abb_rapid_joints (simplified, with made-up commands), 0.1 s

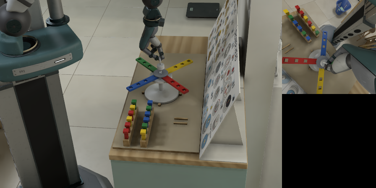R joints -78 36 106 42 -166, 187 477 180, 25 49 -84, -36 -75 -55, 0, tips 15 43 124, 17 52 125, 7 45 64. Torso joints 734. Base. Camera 1473 -173 1061, -74 32 -59, 44 90 -6
MoveAbsJ [-77.7,35.9,105.6,42.4,-166.1], v10, fine, tool0;
g_MoveTo 0.0;
Set_thumb [14.8,42.9,123.8];
Set_index [16.6,52.4,125.1];
Set_middle [6.5,44.8,64.3];
Set_torso [734.2];
Set_base [0.0,0.0,0.0];

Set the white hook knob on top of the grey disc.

MoveAbsJ [-77.8,36.4,105.7,41.9,-165.7], v50, fine, tool0;
Set_thumb [15.3,48.8,121.8];
Set_index [17.3,46.6,122.8];
Set_middle [6.5,44.8,64.2];
